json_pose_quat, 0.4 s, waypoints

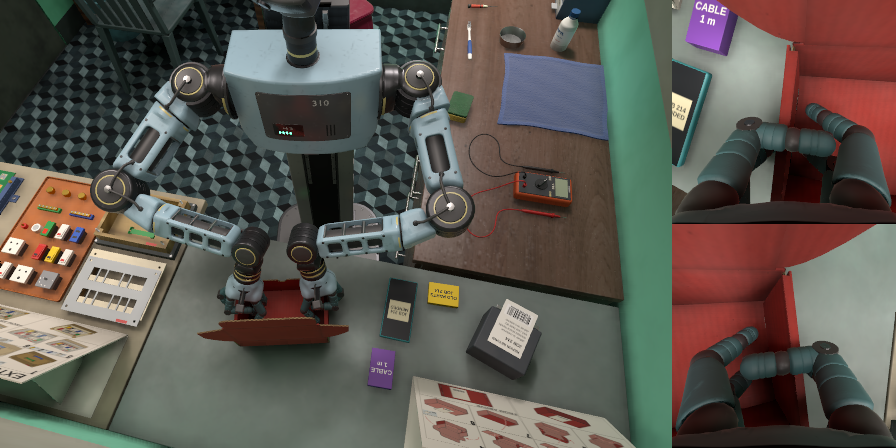R 467 -165 838, 42 -25 -87, -5 -97 25, 0, tips 19 -35 132, 19 -20 82, -19 27 126, -19 -30 132. L 452 48 837, 39 21 -90, 17 -97 -15, 0, tips 18 30 131, 19 24 81, -19 -6 127, -19 15 128. Base. Camera 748 104 1834, -47 -4 -88, -3 100 -3
{"right": {"position": [0.467, -0.165, 0.838], "rotation": [0.129, 0.968, 0.004, 0.216], "gripper": 0.000, "thumb": [0.019, -0.035, 0.132], "index": [0.019, -0.020, 0.082], "middle": [-0.019, 0.027, 0.126], "ring": [-0.019, -0.030, 0.132]}, "left": {"position": [0.452, 0.048, 0.837], "rotation": [0.093, -0.972, -0.065, -0.207], "gripper": 0.000, "thumb": [0.018, 0.030, 0.131], "index": [0.019, 0.024, 0.081], "middle": [-0.019, -0.006, 0.127], "ring": [-0.019, 0.015, 0.128]}, "base": [0.000, 0.000, 0.000]}

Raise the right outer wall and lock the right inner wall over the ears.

{"right": {"position": [0.468, -0.168, 0.839], "rotation": [0.112, 0.971, 0.008, 0.211], "index": [0.019, -0.022, 0.086]}, "left": {"position": [0.453, 0.050, 0.830], "rotation": [0.093, -0.972, -0.062, -0.207], "index": [0.019, 0.024, 0.086], "middle": [-0.019, 0.008, 0.118], "ring": [-0.019, 0.000, 0.123]}, "base": [0.000, 0.000, -0.001]}
